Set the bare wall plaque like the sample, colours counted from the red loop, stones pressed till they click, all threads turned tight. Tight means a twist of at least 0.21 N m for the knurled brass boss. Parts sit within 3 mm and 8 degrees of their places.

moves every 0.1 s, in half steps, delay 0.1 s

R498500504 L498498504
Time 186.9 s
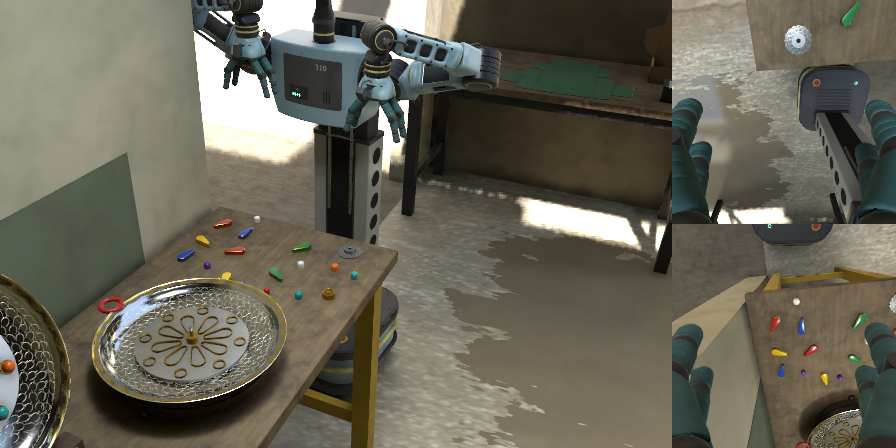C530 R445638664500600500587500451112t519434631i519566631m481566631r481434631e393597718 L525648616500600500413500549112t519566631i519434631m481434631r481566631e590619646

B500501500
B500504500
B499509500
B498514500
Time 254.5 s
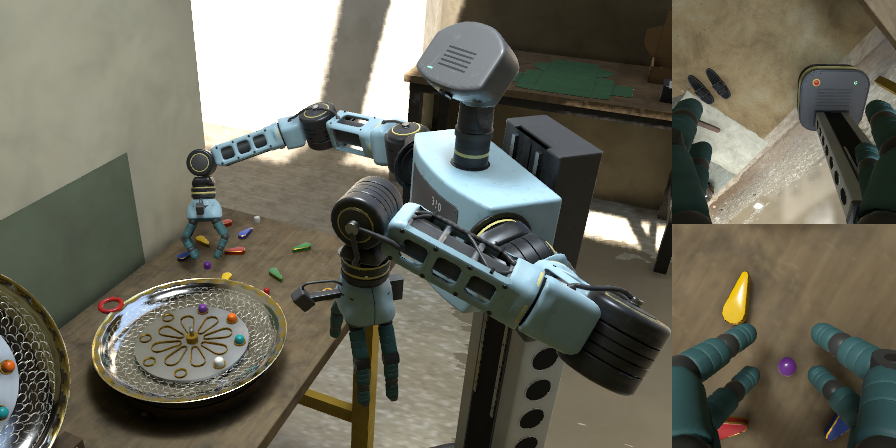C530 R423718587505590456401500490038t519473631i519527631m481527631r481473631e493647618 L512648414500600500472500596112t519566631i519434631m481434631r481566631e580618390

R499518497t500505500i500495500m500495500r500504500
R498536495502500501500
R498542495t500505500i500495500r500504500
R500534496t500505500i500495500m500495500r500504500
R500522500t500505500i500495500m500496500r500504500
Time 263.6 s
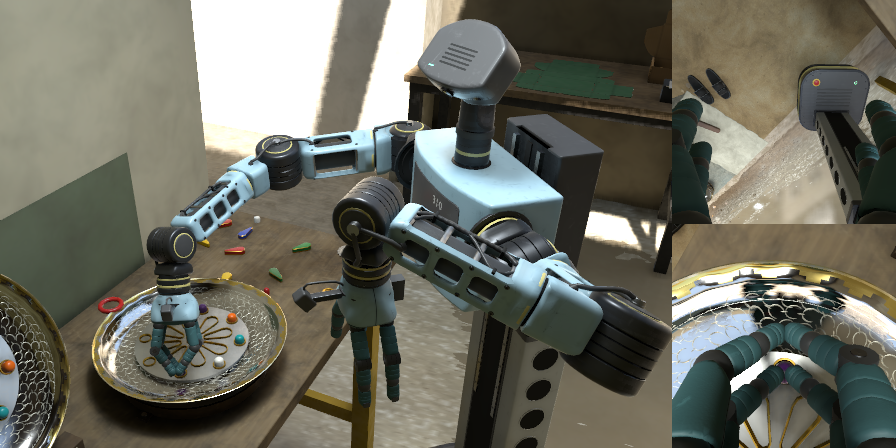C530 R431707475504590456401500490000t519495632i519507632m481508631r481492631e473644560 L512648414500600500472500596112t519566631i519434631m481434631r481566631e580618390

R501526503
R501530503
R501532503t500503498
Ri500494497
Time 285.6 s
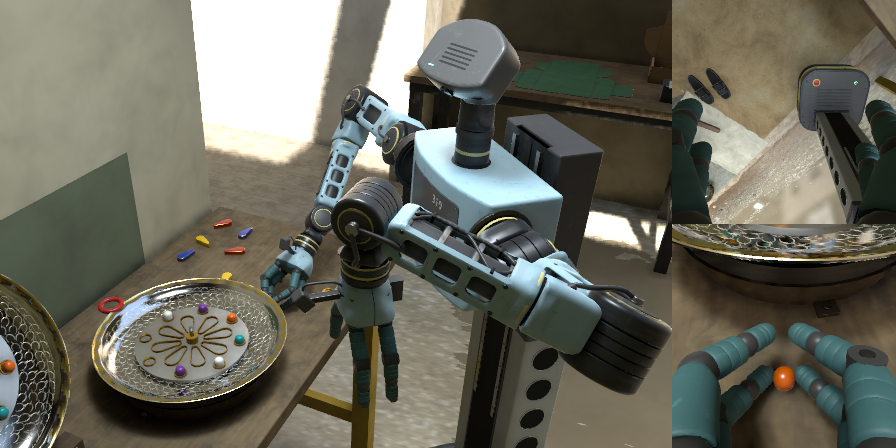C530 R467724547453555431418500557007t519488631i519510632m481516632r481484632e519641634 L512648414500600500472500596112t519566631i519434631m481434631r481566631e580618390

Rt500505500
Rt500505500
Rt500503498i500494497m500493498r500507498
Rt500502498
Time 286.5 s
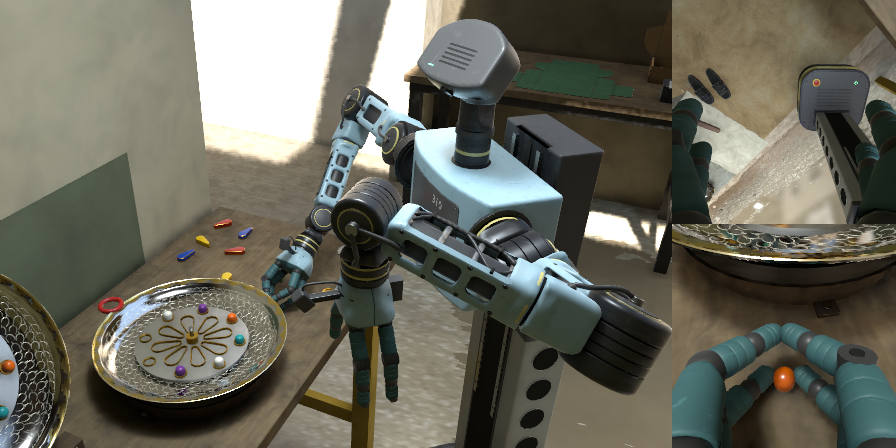C530 R467724547453555431418500557000t519492631i519505631m481515631r481485631e519641634 L512648414500600500472500596112t519566631i519434631m481434631r481566631e580618390

R500444530
R495418559500504500500e551404508
R472396562e545392497
R446384542500506500500
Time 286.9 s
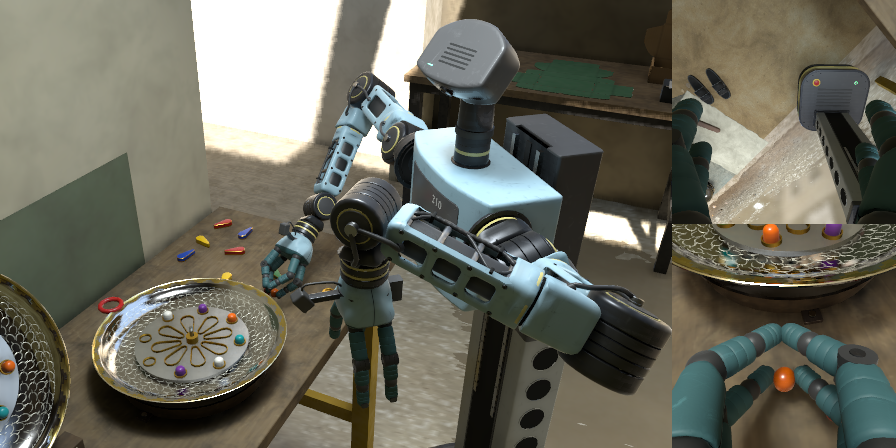C530 R466715552452555432418500557000t519492631i519505631m481515631r481485631e523634635 L512648414500600500472500596112t519566631i519434631m481434631r481566631e580618390

R414394495500506500500
R391412449500508500500t500502499
R380438409500508500500i500496498
R377454389499510502500
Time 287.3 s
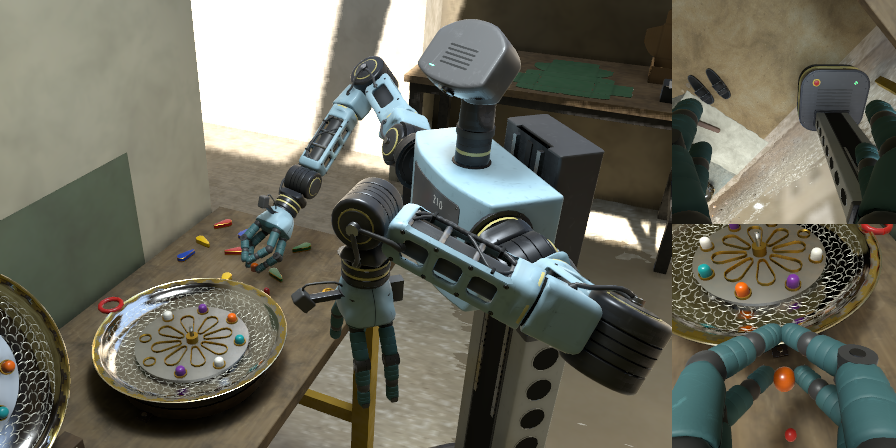C530 R453700550451556433420501560000t519492631i519505631m481515631r481485631e524624633 L512648414500600500472500596112t519566631i519434631m481434631r481566631e579618390

R379468374499510502500
R383478365499512502500t500502499
R388490356499512502500e382656397
R398500350499510502500e386634373
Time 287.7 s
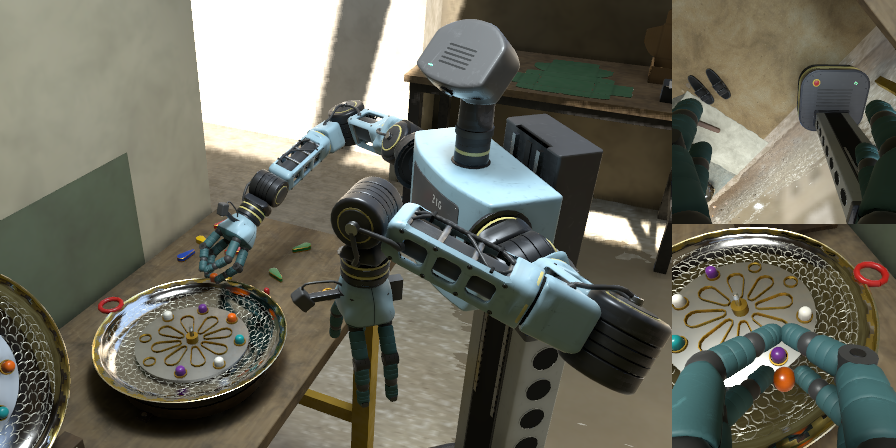C530 R434695531448556436423500564000t519492630i519505631m481515631r481485631e510649629 L512648414500600500472500596112t519566631i519434631m481434631r481566631e580618390

R407508343499510502500e394610354
R415518339499508502500
R429528337501508503500i500497498
R445538341502506501500
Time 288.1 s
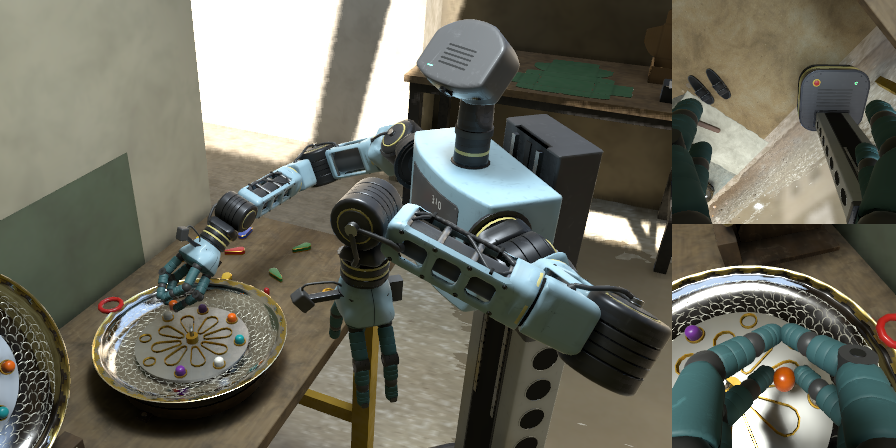C530 R418697508444555438426501568000t519492630i519505631m481515631r481485631e493668609 L512648414500600500472500596112t519566631i519434631m481434631r481566631e580618390

R470540362502506501500
R492540393t500501499
R504532432499502502500
R508522464
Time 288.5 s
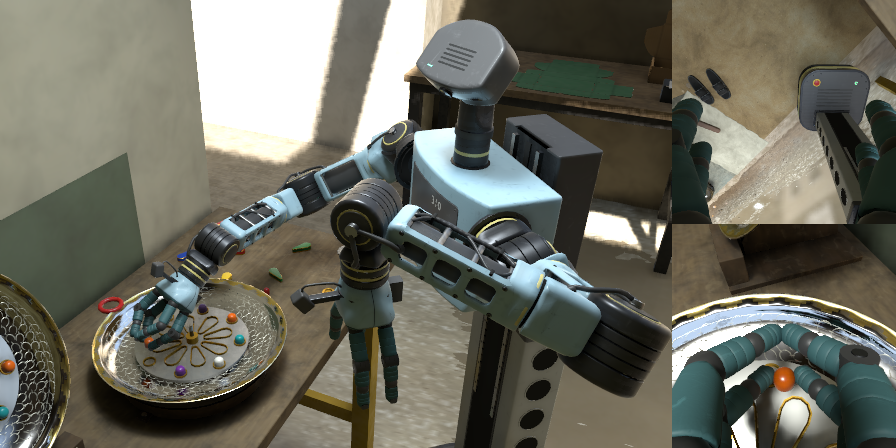C530 R412703488442556441429500570000t519492630i519505630m481515631r481485631e486676587 L512648414500600500472500596112t519566631i519434631m481434631r481566631e580618390

hold
Rt500502500
hold
R502500501
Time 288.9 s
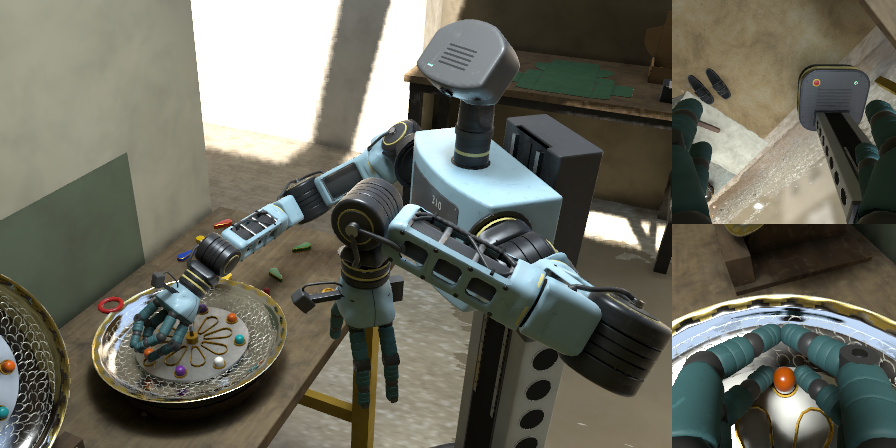C530 R413705485442555440429500570000t519492630i519505630m481515631r481485631e486678582 L512648414500600500472500596112t519566631i519434631m481434631r481566631e580618390

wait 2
R501504503i500496499
R500508504502500501500
R500514504
R501514503e496496498
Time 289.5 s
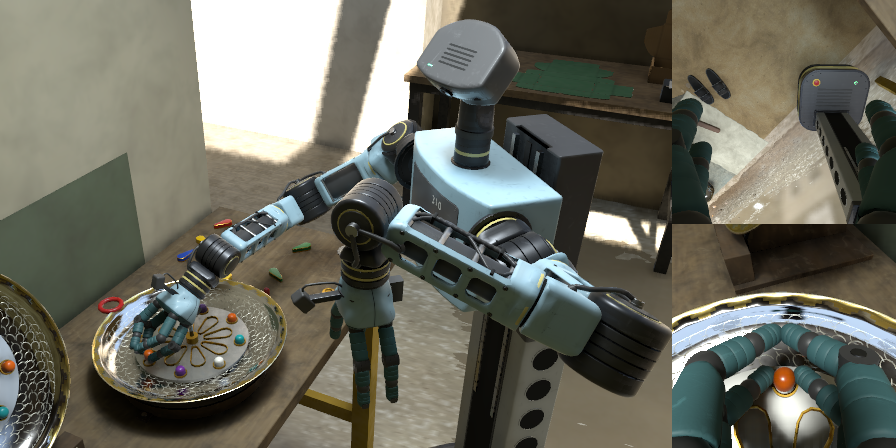C530 R413706485442556441428500570000t519492631i519505631m481515631r481485631e486678582 L512648414500600500472500596112t519566631i519434631m481434631r481566631e580618390

R501514503e496496498
R501510503e499498497
hold
hold
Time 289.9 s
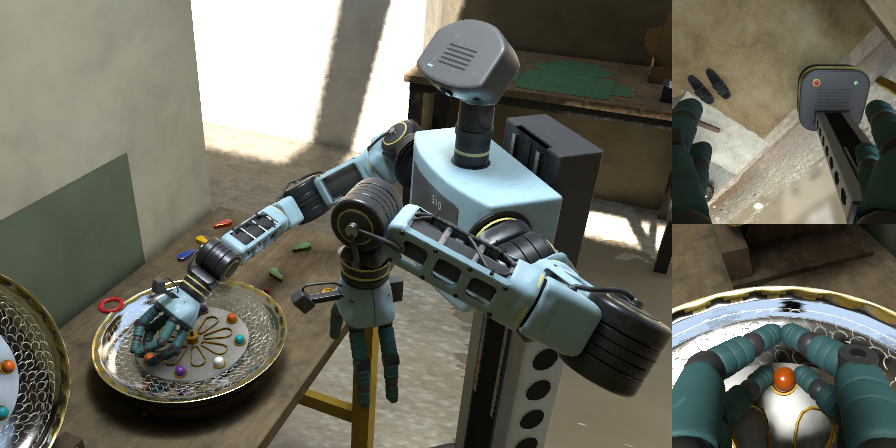C530 R413708485442556441429499570000t519492631i519505631m481515631r481485631e486678582 L512648414500600500472500596112t519566631i519434631m481434631r481566631e580618390

hold
hold
R501498503t500501499i500498498m500495498r500505498
R501496503t500496500i500505500m500499499r500501499
R501494503t500490501i500512501m500503500r500497500
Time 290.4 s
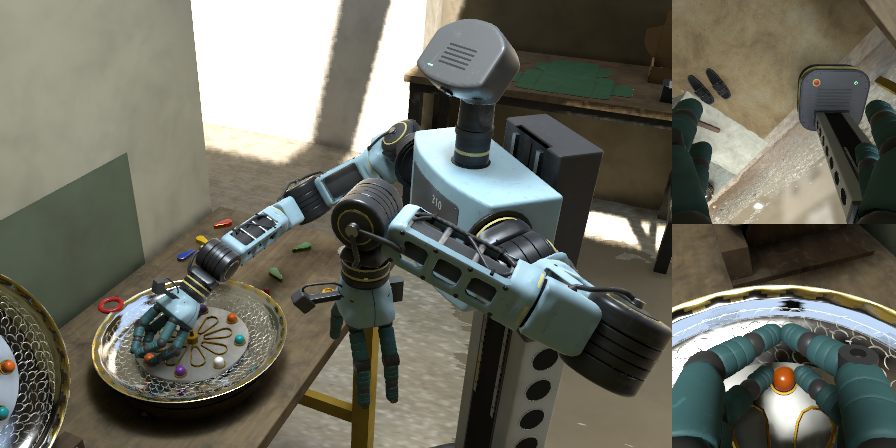C530 R413708485442556441429499570000t519491630i519505630m481515631r481485631e486678582 L512648414500600500472500596112t519566631i519434631m481434631r481566631e580618390

R501488503t500490501i500514501m500504500r500496500
R502476501m500504500r500496500
R504468502
R502472501m500501500r500499500
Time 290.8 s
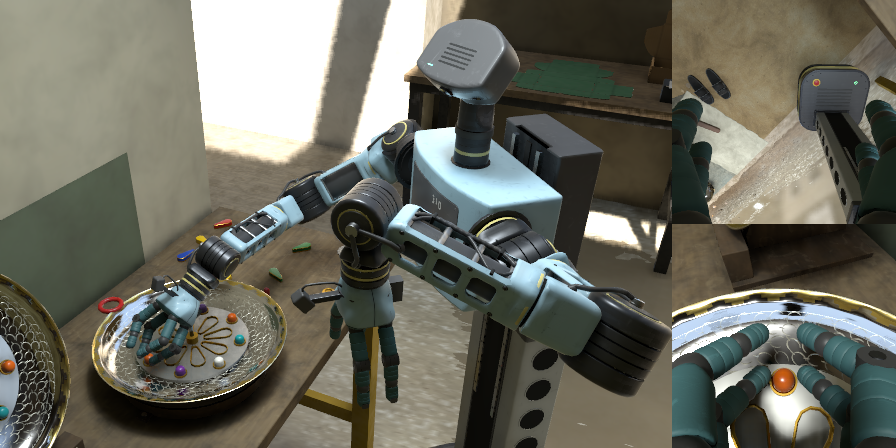C530 R413706485442556441429499570020t519481631i519518631m481519631r481481631e486678582 L512648414500600500472500596112t519566631i519434631m481434631r481566631e580618390

hold
hold
hold
hold
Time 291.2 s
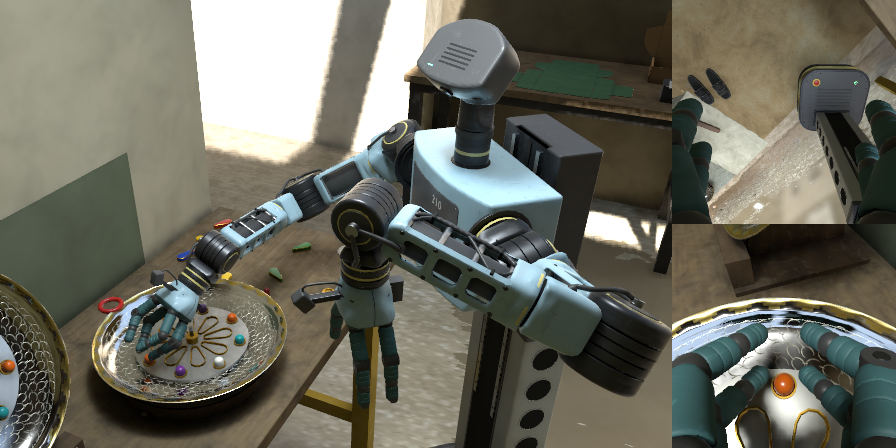C530 R413704485442556441429499570022t519481631i519519631m481519631r481480631e485677583 L512648414500600500472500596112t519566631i519434631m481434631r481566631e580618390

Rt500506500i500494500m500495500r500506500
R503496503
R503496503499500497500t500506500i500494500m500495500r500506500
Rt500506500i500494500m500495500r500506500
Rt500506500i500494500m500495500r500506500
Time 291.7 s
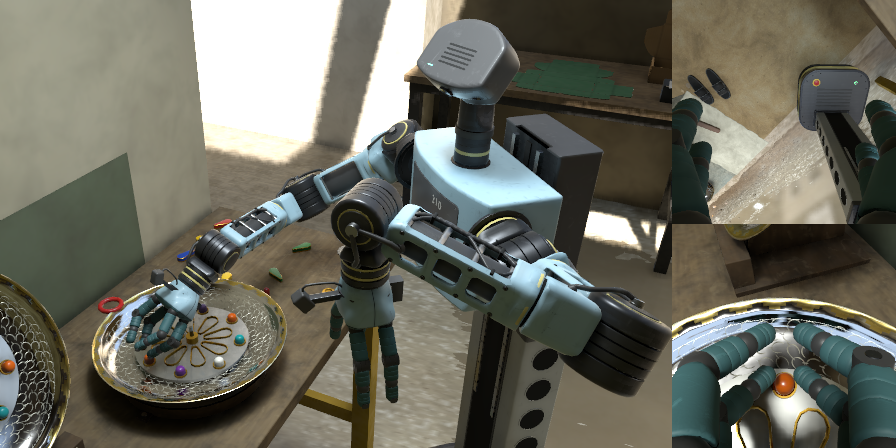C530 R413703485442556441429500570011t519487631i519514631m481515631r481486631e485677583 L512648414500600500472500596112t519566631i519434631m481434631r481566631e580618390

R502502501t500506500i500494500m500495500r500506500
R502508501t500506500i500494500m500495500r500506500
R502512501i500494500m500495500r500506500
R502512501m500495500
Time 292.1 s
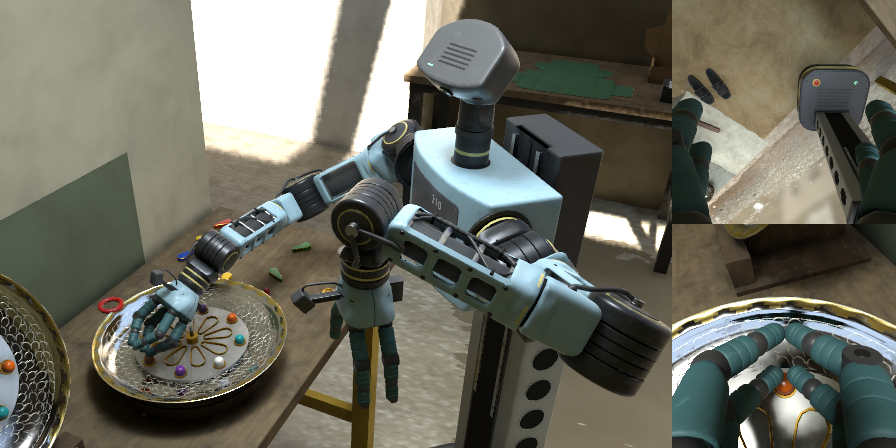C530 R413704485442556441429500570000t519494632i519508632m481509631r481493631e485677583 L512648414500600500472500596112t519566631i519434631m481434631r481566631e580618390

R501512503t500503499i500495498m500497499r500503499
R501512503t500504498i500494497m500496498r500505498
R503516503r500504498
R501518503t500504498i500494497m500495498r500505498
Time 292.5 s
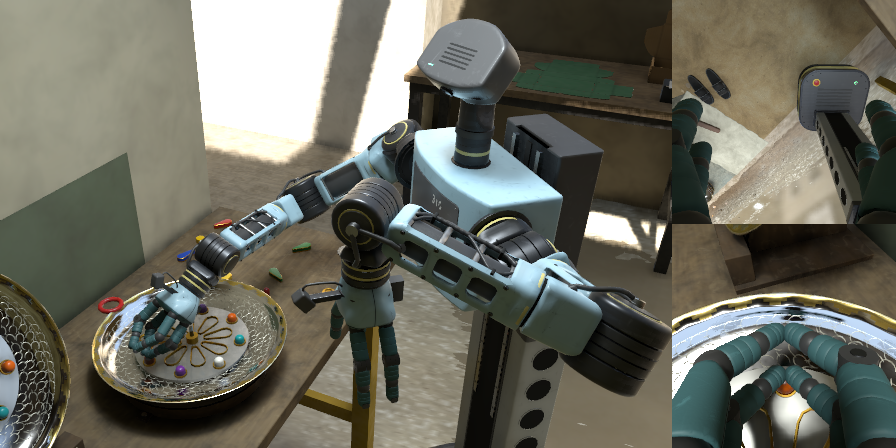C530 R413705485442556440428500570000t519494632i519507632m481508631r481494632e486677582 L512648414500600500472500596112t519566631i519434631m481434631r481566631e580618390

R501522503t500504498i500493497r500506497
R500526504t500505498i500492497m500494498
R500530504
R500532504i500493497
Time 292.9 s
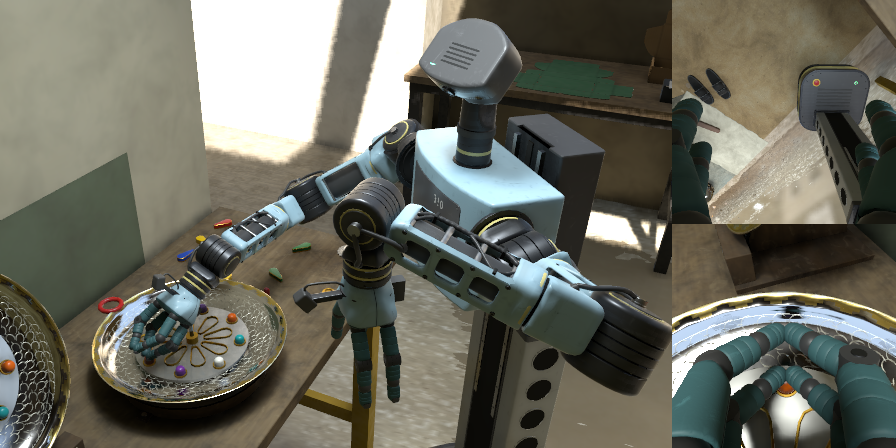C530 R413706484442555440428500570000t519495632i519507632m481508631r481495631e486678582 L512648414500600500472500596112t519566631i519434631m481434631r481566631e580618390

Rt500504498
R497502501500500500500r500506498
R498502504501500498500t500503498i500494497
hold
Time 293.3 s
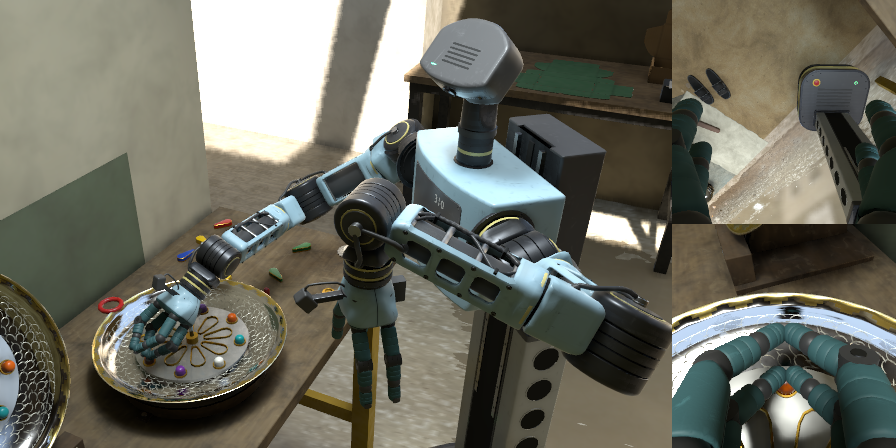C530 R413706484442555440428500570000t519495631i519507632m481508631r481495631e486678582 L512648414500600500472500596112t519566631i519434631m481434631r481566631e579618390

hold
hold
R501504503
hold
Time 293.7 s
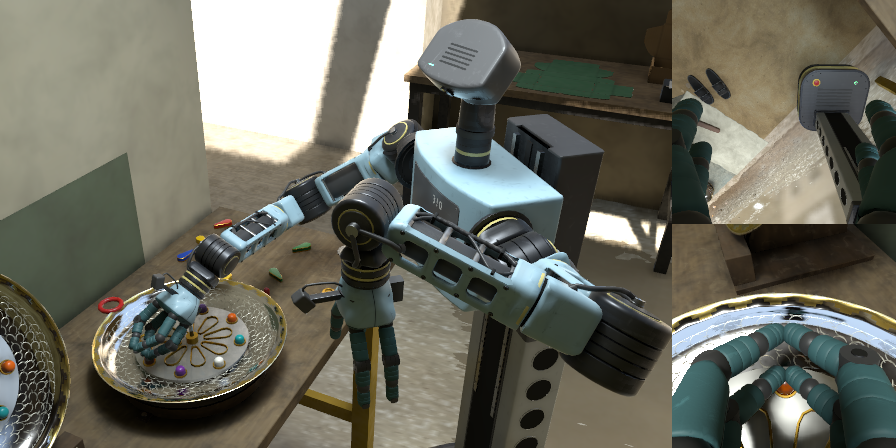C530 R413706484442555440428500570000t519494631i519506631m481508631r481494631e486678582 L512648414500600500472500596112t519566631i519434631m481434631r481566631e580618390

R502494505501500498500t500500499i500498498m500497498r500503498
R502480505t500490500i500509500m500506500r500493500
R500462526503500497500t500480500i500519500m500516500r500482500
R495446559506500496500t500479500i500521500m500518500r500480500
R492444598509498493500t500486500
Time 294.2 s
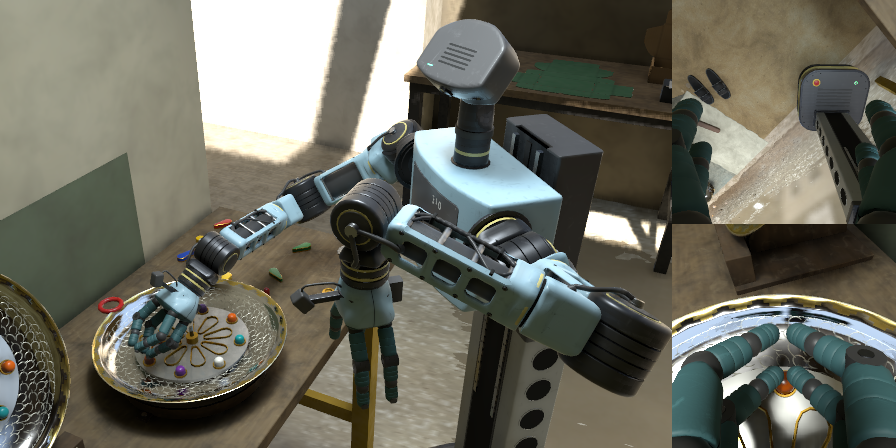C530 R413704485443557441428501570011t519486631i519513631m481512631r481489631e486677583 L512648414500600500472500596112t519566631i519434631m481434631r481566631e580618390

R489454632511498489500i500508500e506448591
R486468650514496488500t500499500i500503500e513444599
R484478660515496485500
R484488664516494483500t500501500i500499500
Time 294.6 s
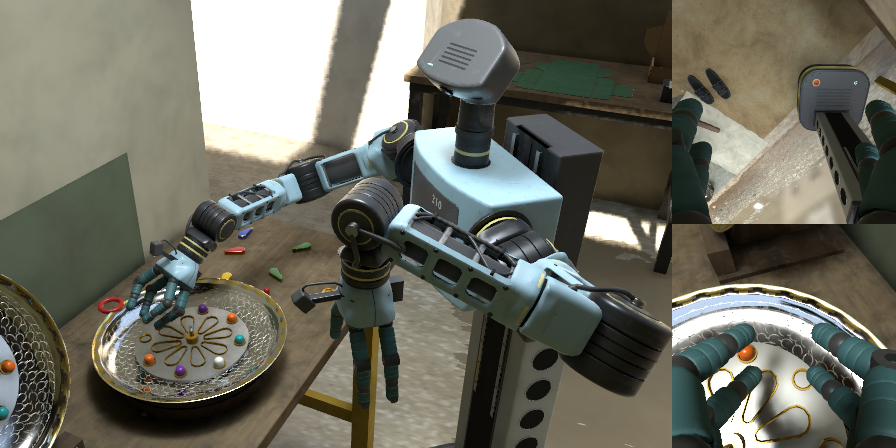C530 R411697503446562443428500569039t519472631i519528631m481526631r481474631e486670596 L512648414500600500472500596112t519566631i519434631m481434631r481566631e580618390

R483496666518494483500
R483502666518496483500t500501500
R483508666520496482500
R486514665520496482500
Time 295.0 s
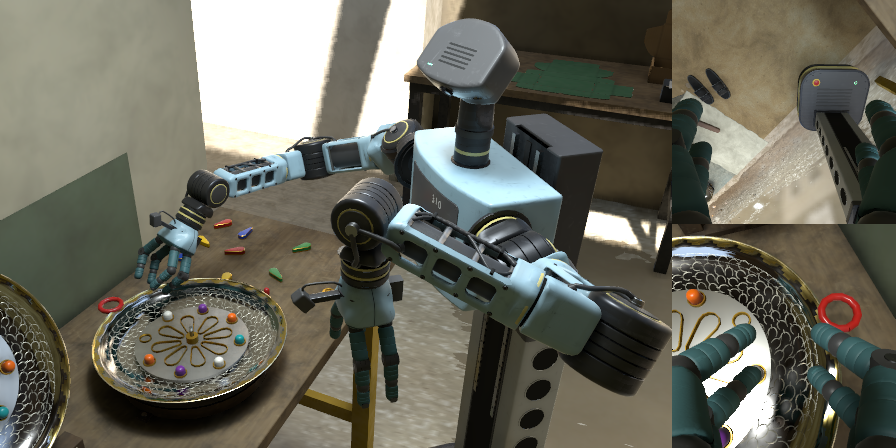C530 R408696528453571448426500567038t519473631i519527631m481526631r481474631e491663609 L512648414500600500472500596112t519566631i519434631m481434631r481566631e580618390

R486518665520496482500 L502500501
R484524664520496482500
R485530663518496483500
R486538661518496483500e504484510
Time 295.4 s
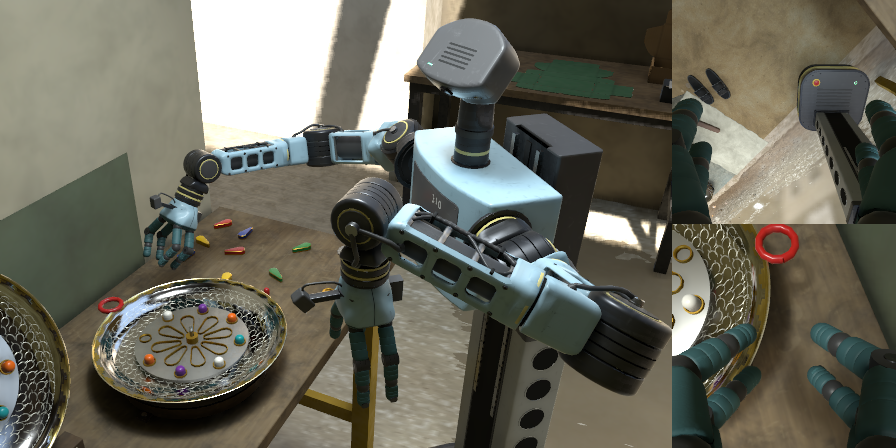C530 R406699554461581455424500565038t519473631i519527631m481526631r481474631e495658615 L512648414500600500472500596112t519566631i519434631m481434631r481566631e580618390

R487546657517496485500e498488504
R487556651519496486500
R489568641518496488500
R491570615515498491500
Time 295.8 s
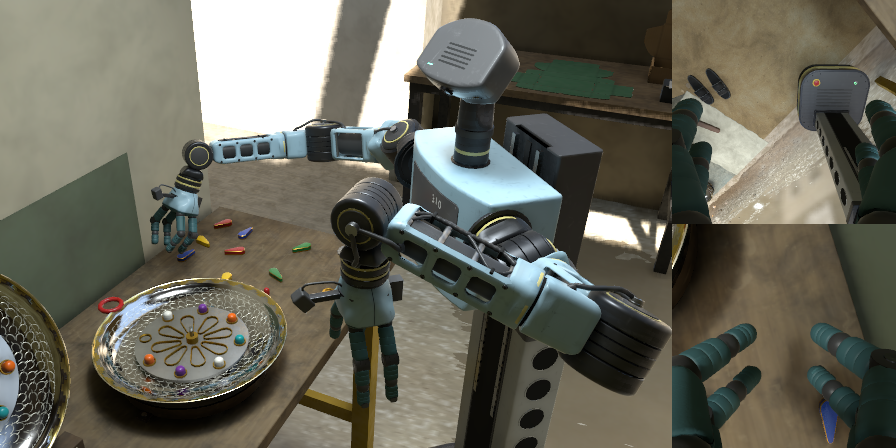C530 R403706579469587462423500563038t519473631i519527631m481526631r481474631e495656617 L512648414500600500472500596112t519566631i519434631m481434631r481566631e580618390

R495568585509498493500
R498550551
R500530526505500498500
hold
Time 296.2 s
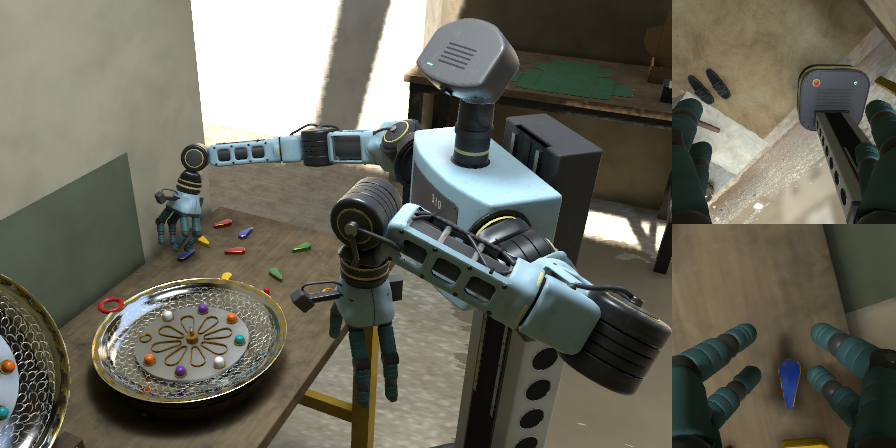C530 R402717595474590466422501562038t519473631i519527631m481526631r481474631e493658613 L512648414500600500472500596112t519566631i519434631m481434631r481566631e580618390

hold
hold
R503500499
Rt500501500i500499500m500499500r500501500
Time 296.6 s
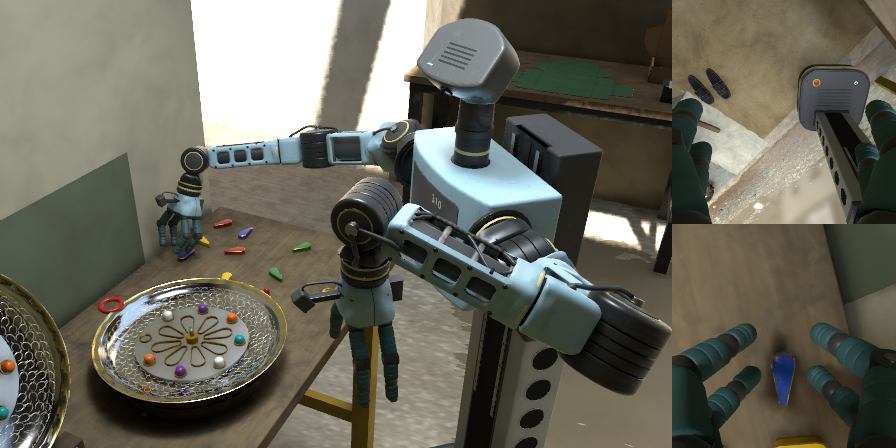C530 R402718596474591468422500562038t519473631i519527631m481526631r481474631e492659613 L512648414500600500472500596112t519566631i519434631m481434631r481566631e580618390

R502510496t500503499i500496499m500497499r500504499
R500524496497502501500t500506499i500491498m500491498r500509498
R499534493t500502500i500496500m500497500r500503500
R500536496t500505499i500492498m500493498r500507498
R501526498t500499501i500502501m500502501r500497501
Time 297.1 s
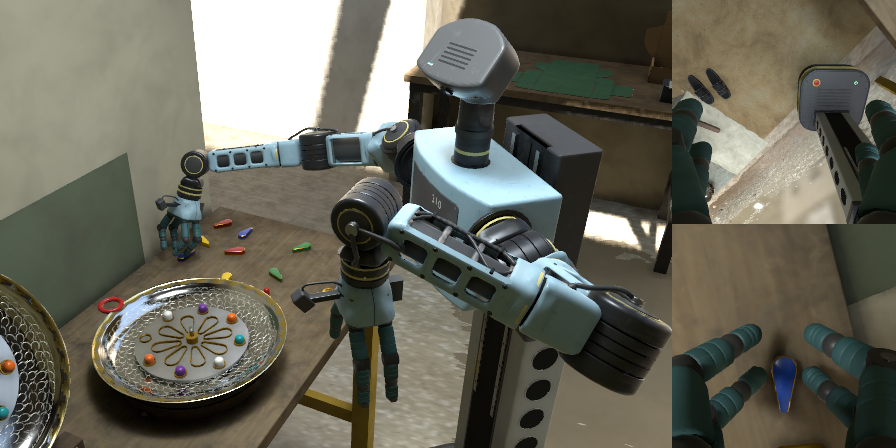C530 R402721596474591467422500563028t519477630i519521630m481521630r481479630e492660612 L512648414500600500472500596112t519566631i519434631m481434631r481566631e580618390

R503516499i500503501
hold
hold
hold
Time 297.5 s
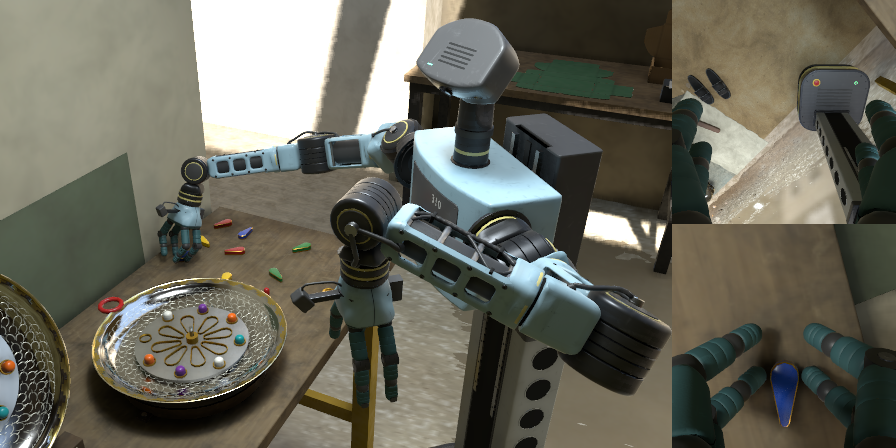C530 R401725595474591467422500563029t519477631i519522631m481522631r481477631e492662611 L512648414500600500472500596112t519566631i519434631m481434631r481566631e580618390

Rt500502500i500499500m500500501r500501500
R502500501t500506500i500495500m500496500r500505500
R502502501501500503500
Rt500506500i500495500m500495500
Rt500505500i500495500m500495500r500505500
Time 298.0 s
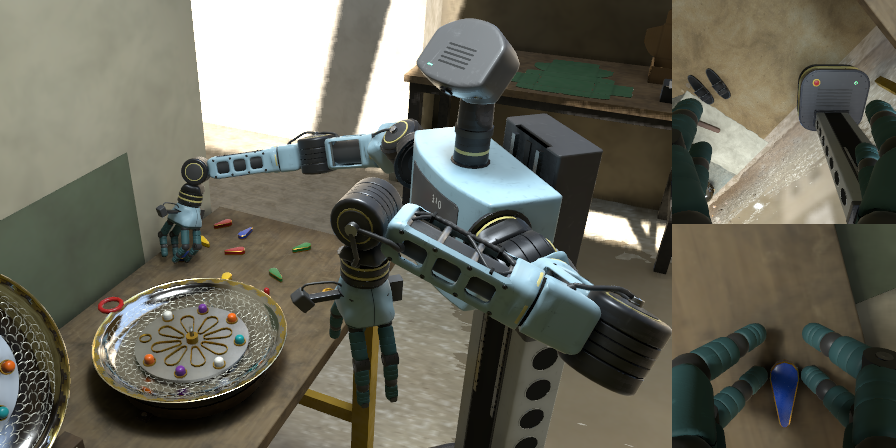C530 R401725595473591467422500563023t519481631i519520631m481521631r481480631e492662611 L512648414500600500472500596112t519566631i519434631m481434631r481566631e580618390

Ri500496500m500495500
Rt500501500i500499500m500499500r500501500
Rt500503498i500495498m500494498r500506498
Rt500500499i500499500m500496500r500505500
Rt500499500m500495499
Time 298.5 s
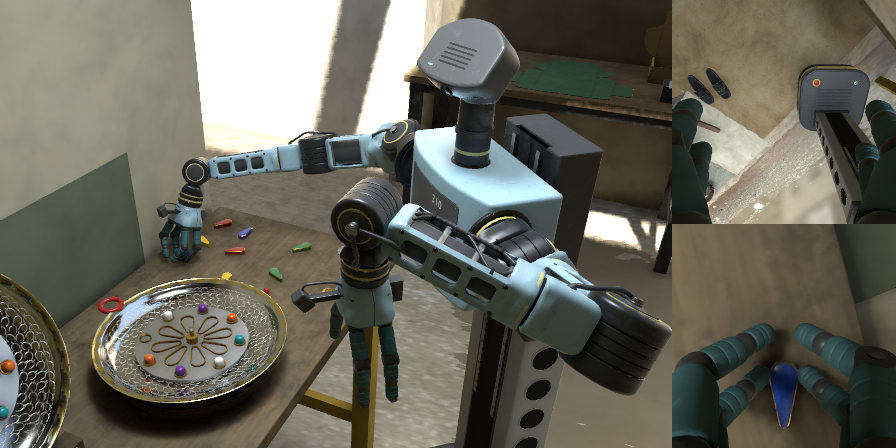C530 R401725595473591468422499563011t519487630i519514631m481518631r481482631e492662611 L512648414500600500472500596112t519566631i519434631m481434631r481566631e580618390

Rt500499501r500506500
R502498501m500494499r500507499
R500486500
R505470498m500493498r500508498
R530444480500492500500m500492498
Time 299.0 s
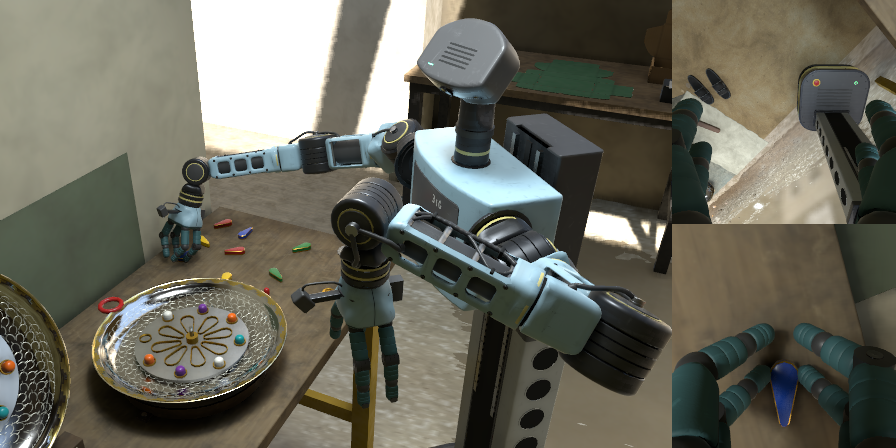C530 R401725595473591468422499563013t519486631i519515631m481518632r481482632e492662611 L512648414500600500472500596112t519566631i519434631m481434631r481566631e580618390

R559424457500484500500m500491497r500508497
R583412424500474500500m500490497r500509497
R593410396498468499500
R595418370499462497500m500489496r500510496e526464532
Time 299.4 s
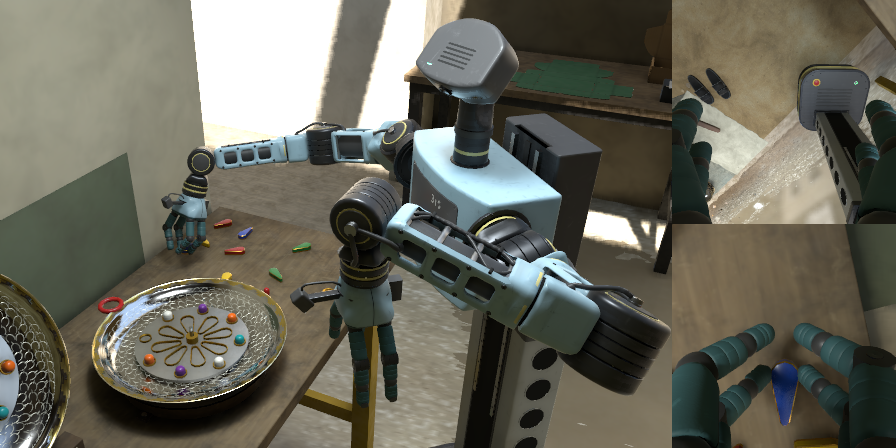C530 R408715590474591466419499558013t519486631i519515631m481518632r481483632e498658618 L512648414500600500472500596112t519566631i519434631m481434631r481566631e580618390

R588428355499458497500
R584438344499454497500m500488496r500511496
R577446339499452497500m500488496
R573452333498450499500m500487496r500512496
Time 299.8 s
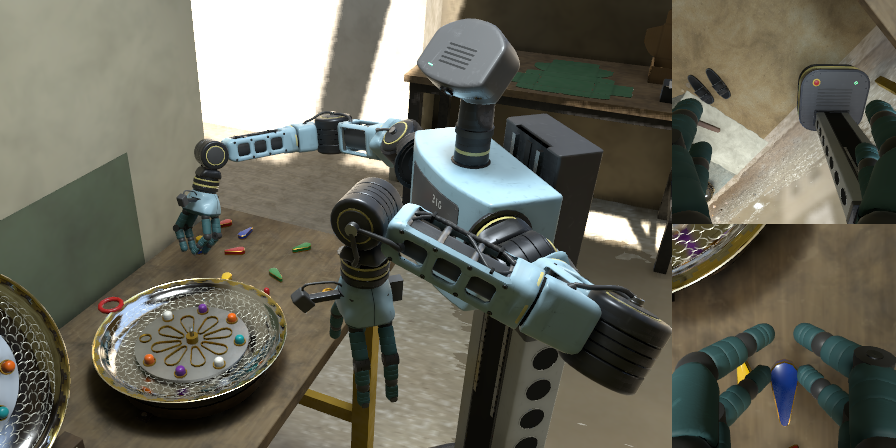C530 R421703569482591462408499540013t519486631i519515631m481517632r481483632e501653622 L512648414500600500472500596112t519566631i519434631m481434631r481566631e580618390

R568458329498450499500m500487495r500512495
R563464327498450499500m500486495r500513495
R557470325498452499500
R549478323498452499500m500485495r500514495
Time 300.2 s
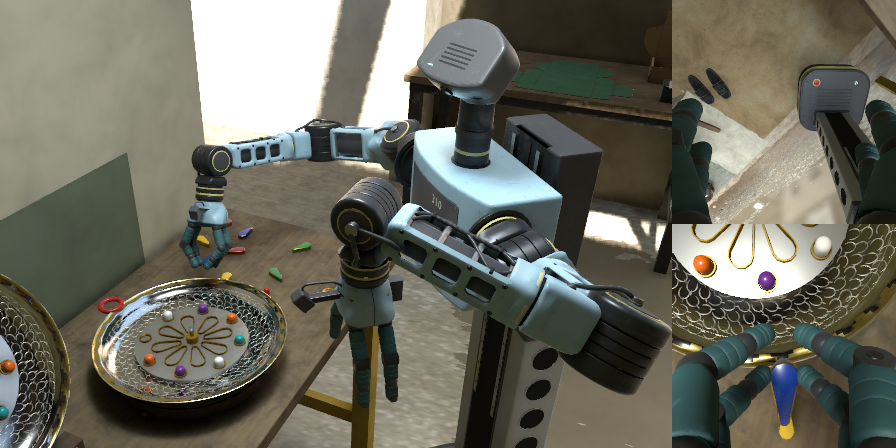C530 R432697543493591459401499514013t519486631i519515631m481517632r481483632e493657615 L512648414500600500472500596112t519566631i519434631m481434631r481566631e580618390

R546486322498452499500m500485494e430520380
R537498323500454500500m500484494r500515494e434512367
R530510324500456500500
R514528330499460502500r500516494
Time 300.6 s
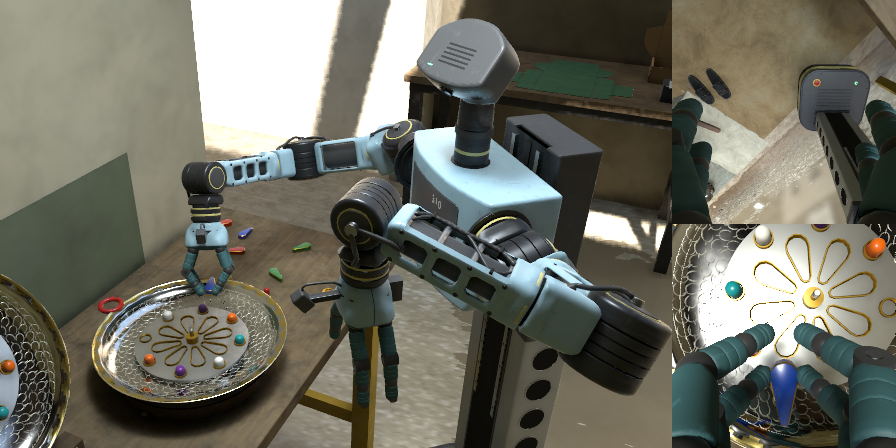C530 R439695515505591458401500489013t519486631i519515631m481517632r481483632e482661597 L512648414500600500472500596112t519566631i519434631m481434631r481566631e580618390

R500542342499466502500m500483493
R490550377499474502500r500517493
R485548416499482502500m500482493
R487536453r500518493
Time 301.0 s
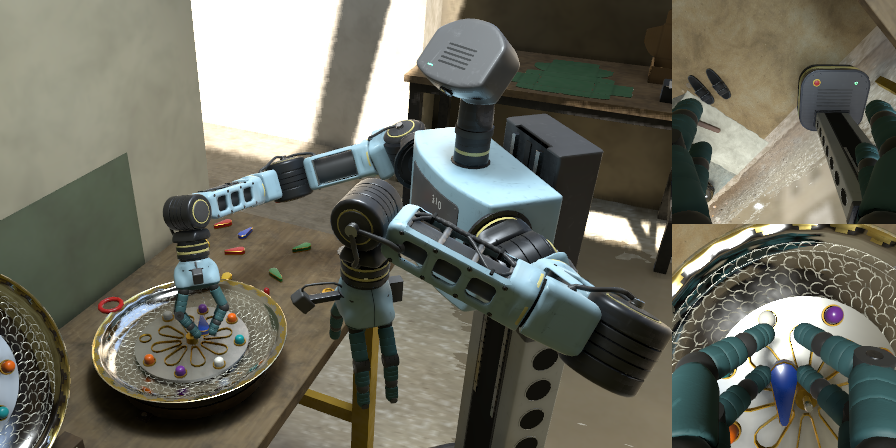C530 R440700489514591460405501469013t519486631i519515631m481517632r481483632e476662574 L512648414500600500472500596112t519566631i519434631m481434631r481566631e580618390

R491524481m500481492
R495514496r500519493
Rr500519492
Rm500480492r500520492
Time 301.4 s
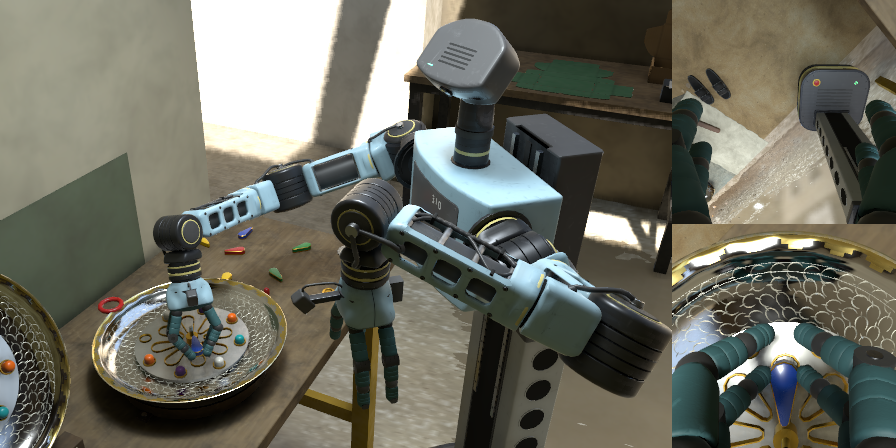C530 R439705483515591461406500465013t519486631i519515631m481517632r481483632e476662566 L512648414500600500472500596112t519566631i519434631m481434631r481566631e580618390

Rm500480491
hold
Rm500479491r500521491
hold
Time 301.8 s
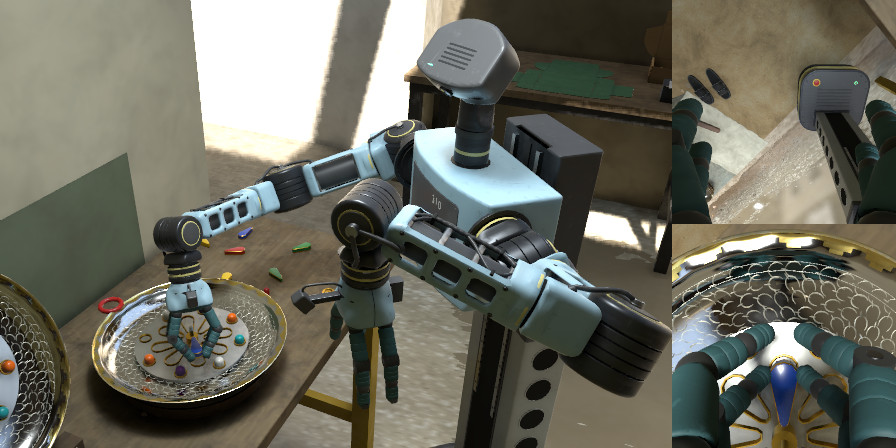C530 R438705483515591461406500465013t519486631i519515631m481516632r481483632e476662566 L512648414500600500472500596112t519566631i519434631m481434631r481566631e580618390

Rm500479491r500522491
Rm500478490
R500498504r500523490
hold
Rm500477490r500524490
Rr500524489
Rm500476489
Rr500525489
hold
R503504503r500526488
R503514503m500475488
R503522503
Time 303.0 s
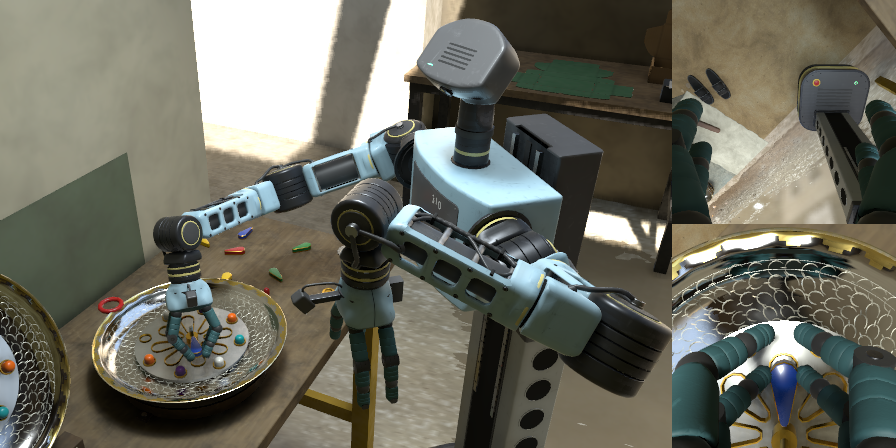C530 R438706483514591461406500465013t519486631i519515631m481516632r481483632e476663566 L512648414500600500472500596112t519566631i519434631m481434631r481566631e580618390

R501524503m500474488r500527488
R501520503r500527487
R501514503m500474487
Rm500473487r500528487
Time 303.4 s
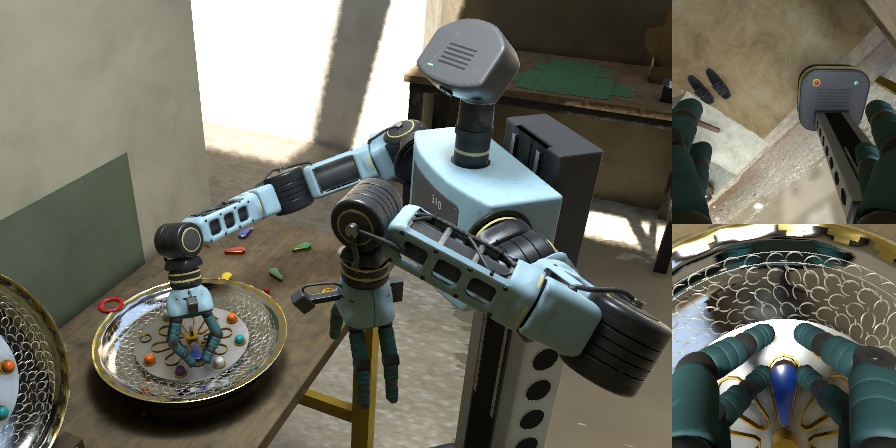C530 R438709483515591461406500465013t519486631i519515631m481516632r481483632e477664566 L512648414500600500472500596112t519566631i519434631m481434631r481566631e580618390

R503504503
Rr500528486
R501500503498500499500m500472486r500529486
hold
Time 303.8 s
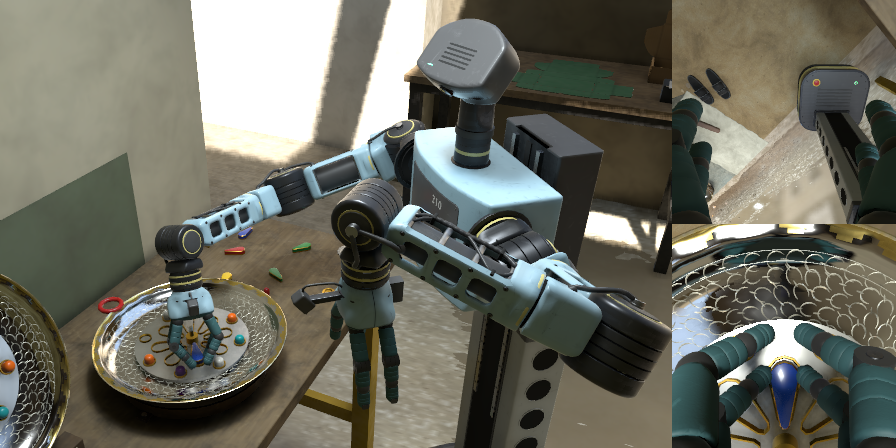C530 R438710483515591461406500465013t519486631i519515631m481517632r481484632e477664566 L512648414500600500472500596112t519566631i519434631m481434631r481566631e580618390

Rr500529485
Rm500471486
Rt500488500i500511500m500482489r500519489
Rm500484490r500517489
Rm500485490r500515490
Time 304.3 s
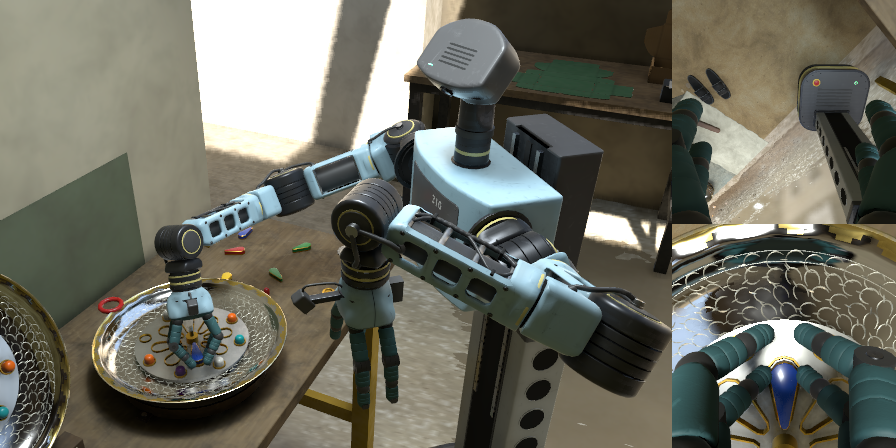C530 R438710483515590460406500465016t519484631i519516631m481517632r481484631e477664566 L512648414500600500472500596112t519566631i519434631m481434631r481566631e580618390

Rm500486492r500514491
Rt500499500m500488493r500512493
Rm500489494r500511494
Rm500491496r500509496
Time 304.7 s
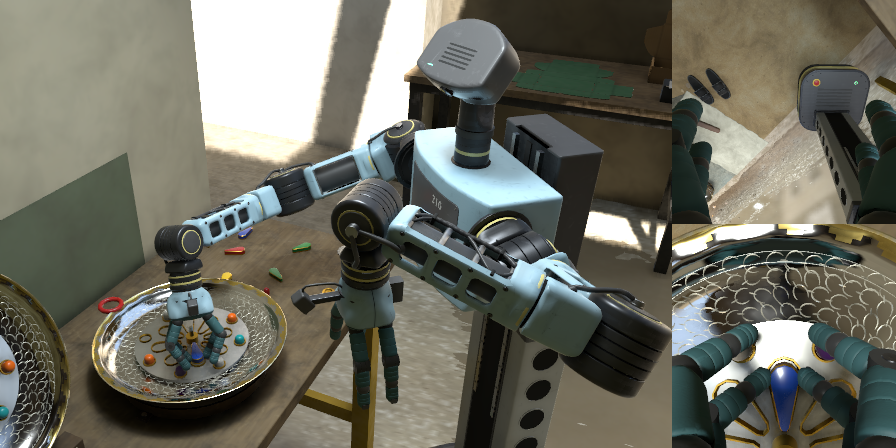C530 R438710483515590460406500465035t519474631i519525631m481517629r481483628e477665566 L512648414500600500472500596112t519566631i519434631m481434631r481566631e580618390

Rm500492497r500508497
Rm500494498r500507498
Rm500495499r500505499
Rm500497500r500504500
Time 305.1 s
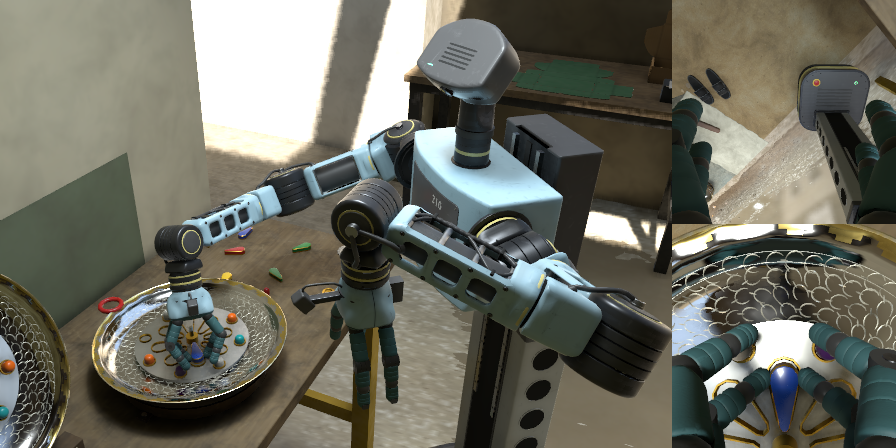C530 R438710483515590460406500465035t519474631i519526631m481518628r481483628e477665566 L512648414500600500472500596112t519566631i519434631m481434631r481566631e580618390

Rm500498500r500502500
Rm500499500r500501500
Rm500500501r500500501
Rm500502501r500498501
